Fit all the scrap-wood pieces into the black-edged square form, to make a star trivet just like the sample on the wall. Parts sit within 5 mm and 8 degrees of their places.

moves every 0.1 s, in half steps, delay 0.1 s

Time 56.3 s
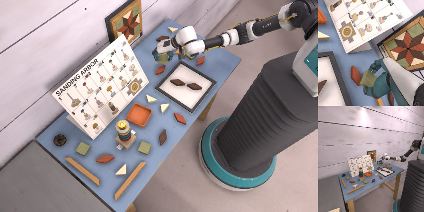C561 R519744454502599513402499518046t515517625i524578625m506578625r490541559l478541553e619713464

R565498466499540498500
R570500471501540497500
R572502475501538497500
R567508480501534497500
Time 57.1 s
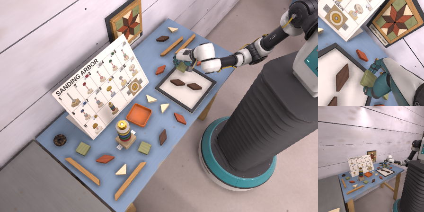C561 R543747445508599511420500560046t515517625i524578625m506578625r490541559l478541553e633723448

hold
R501500497t499506499
hold
hold
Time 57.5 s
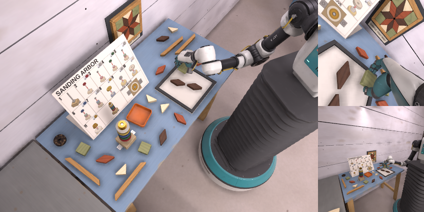C561 R544749445508599511421500561046t515517625i524578625m506578625r490541559l478541553e633723447

hold
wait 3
R497498499
hold
hold
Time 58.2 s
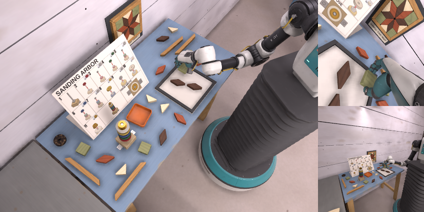C561 R543749445508599511421500561046t514517624i524578625m506578625r490541559l478541553e633723447

hold
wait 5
R502512499
R504526499t501506499i499497500m501497499
R504528499
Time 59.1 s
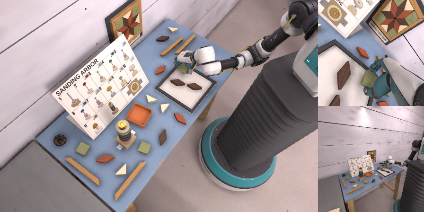C561 R543752445508599511421500561046t514517624i524578625m506578625r490541559l478541553e634723447

R501518497
R501510497
R501508497
R501506497
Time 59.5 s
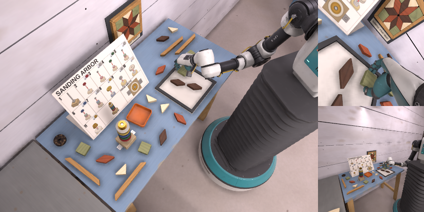C561 R544755445508599511421500561046t515517624i523578625m507578625r490541559l478541553e635724446

R499508498t501505500i500498500m500498500
Rt500502500i500499500m500499500
Rt500499500i500501500m500501500
R502498499t500497500i500503500m500503500
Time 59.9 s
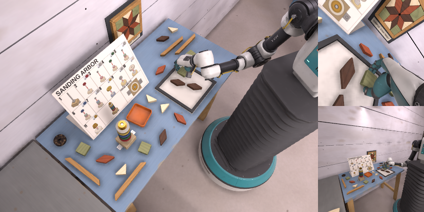C561 R543757445508599511421500561048t515515624i523579626m507579625r490541559l478541553e635724446

Rt500497500i500504500m500504500
Ri500502500m500502500
Rt500498500i500501500r500500502l500500502
Rl500500503
Rm499500500l500498505
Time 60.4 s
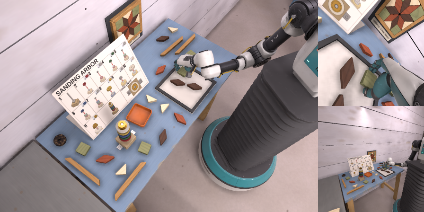C561 R544757445508599511421500561054t515512624i523581626m507581625r490541561l478541555e635724446

Rr500500502l501498503
Rl501499503
Rr500500502
Rr500500502l500500501
hold
R501490497r500500502
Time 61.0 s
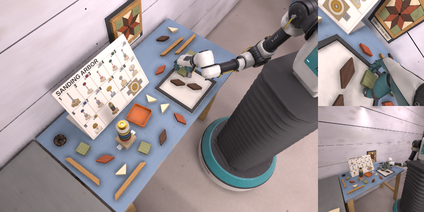C561 R544757445508599511421500561054t515512624i523581626m506581625r490541564l479539560e635724446

R501476497
R497460505t500503500i500499500m500499500r500499501
R491450518498502501500t501506500i500497500m500497500r500500498l500500498
R483456539498504501500t500502500i500499500m500499500r500499500l501500500
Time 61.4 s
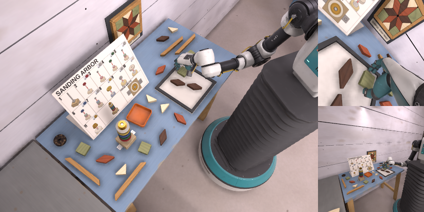C561 R543752446508599511421500561052t515514624i523581626m506581625r491540566l479539560e633723449

R470472564497506503500t500505500i500497500m500497500r499500499l500500499
R461488588495508504500t500502500i500499500m500499500r500500501l500500501
R455494603495510504500t500505500i500497500m500497500r500500499l500500499
R455496607495510504500t500498500i500499500m500499500r500500501l500500501
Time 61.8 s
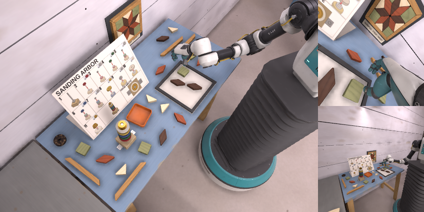C561 R537747460507599508424500565045t515518624i523578626m506578625r490540565l479539559e627713470

R453494610496510506500
R455494607496510506500m500501500
R453494608496510506500
R451498608496510506500
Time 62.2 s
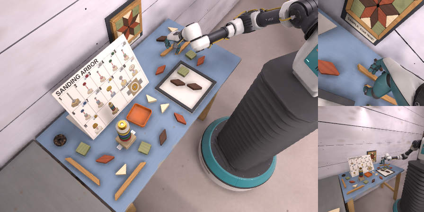C561 R527747482505600504428501570046t515516624i523577626m506578625r490540566l478539560e621697487

R451500610496512506500
R458504598497510505500
R468508577497508505500
R480514549499504504500
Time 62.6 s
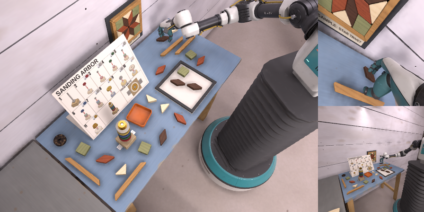C561 R518748503502600500433501575046t515516624i523577626m506578625r490540566l478539560e615692489

R488514529
R495512510
R499504503
R500500500501502502500
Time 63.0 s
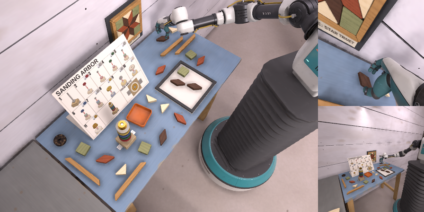C561 R516751508500600500434501575046t515516624i523577626m506578625r490540566l478539560e614693487

hold
hold
hold
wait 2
R503506497
